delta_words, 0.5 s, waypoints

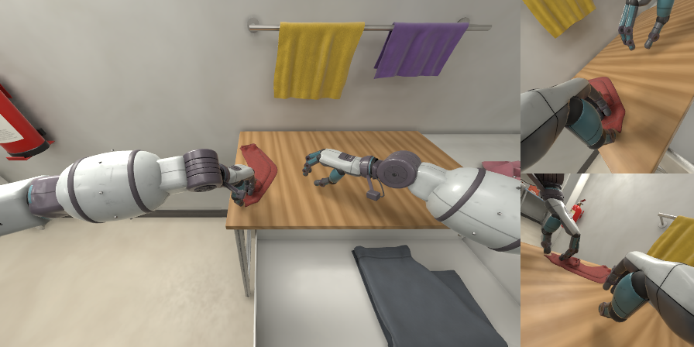R 188 452 485, -35 88 32, -66 -47 59, 30, tips 21 33 153, 30 83 155, 6 84 154. L -55 496 432, 3 100 6, -44 7 -90, 31, tips 21 -33 153, 30 -84 154, 6 -84 154. Base. Head 0 42. Camera 672, 0 67 74, 100 0 0

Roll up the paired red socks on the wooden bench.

R away 1 open 1t500500499i500501500 L right 2 down 4 away 5 tipaway 1 close 31t502476493i500516496m500510497
